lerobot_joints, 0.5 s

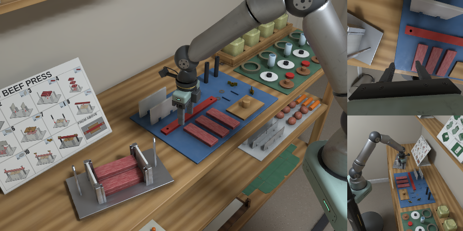R joints 35 31 10 103 -7 47 11, 497 -239 138, 1 0 -100, -55 -83 0, 55. Torso joints 582. Base. Camera 624 676 892, -7 -77 -63, -99 10 -1
{"j1.pos": 35.4, "j2.pos": 31.0, "j3.pos": 10.0, "j4.pos": 102.6, "j5.pos": -6.8, "j6.pos": 46.7, "j7.pos": 11.3, "grip.pos": 50, "t1.pos": 581.7, "forward.pos": 0.0, "left.pos": 0.0, "turn_left.pos": 0.0}

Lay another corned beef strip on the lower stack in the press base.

{"j1.pos": 38.4, "j2.pos": 34.2, "j3.pos": 4.9, "j4.pos": 111.1, "j5.pos": -4.7, "j6.pos": 34.9, "j7.pos": 19.0, "grip.pos": 50, "t1.pos": 581.7, "forward.pos": -0.1, "left.pos": 0.0, "turn_left.pos": 0.0}
